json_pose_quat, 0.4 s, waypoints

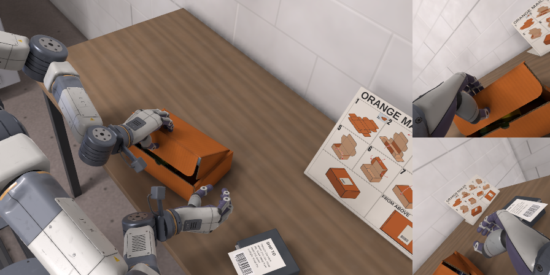R 451 -394 964, 90 36 -26, 37 -93 0, 21, tips 16 29 124, 21 65 125, 4 65 125, -12 65 122, -27 67 109. L 473 -175 972, 52 4 -85, -85 -7 -53, 41, tips 15 -20 124, 21 -76 125, 4 -77 125, -12 -76 122, -28 -73 109. Base. Camera -40 -747 1798, 53 43 -73, 69 -72 7
{"right": {"position": [0.451, -0.394, 0.964], "rotation": [0.115, -0.780, -0.148, -0.597], "gripper": 0.021, "thumb": [0.016, 0.029, 0.124], "index": [0.021, 0.065, 0.125], "middle": [0.004, 0.065, 0.125], "ring": [-0.012, 0.065, 0.122], "little": [-0.027, 0.067, 0.109]}, "left": {"position": [0.473, -0.175, 0.972], "rotation": [0.199, -0.706, 0.653, -0.187], "gripper": 0.041, "thumb": [0.015, -0.020, 0.124], "index": [0.021, -0.076, 0.125], "middle": [0.004, -0.077, 0.125], "ring": [-0.012, -0.076, 0.122], "little": [-0.028, -0.073, 0.109]}, "base": [0.000, 0.000, 0.000]}

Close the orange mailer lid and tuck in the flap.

{"right": {"position": [0.451, -0.394, 0.965], "index": [0.022, 0.065, 0.125], "middle": [0.004, 0.066, 0.125], "ring": [-0.012, 0.066, 0.121]}, "left": {"position": [0.472, -0.174, 0.962], "rotation": [0.224, -0.698, 0.647, -0.211], "gripper": 0.026, "thumb": [0.015, -0.026, 0.123], "index": [0.020, -0.072, 0.124], "middle": [0.004, -0.075, 0.125], "little": [-0.027, -0.073, 0.109]}}
